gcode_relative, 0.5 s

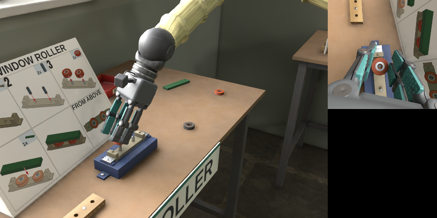R 744 221 97, 25 46 -85, 88 -47 1, 34. Camera 339 822 523, 37 -81 -45, -91 -42 1

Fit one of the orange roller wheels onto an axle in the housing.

G91 G1 X0.2 Y-0.3 Z-13.5 A0.0 B0.0 C0.0 S0.0
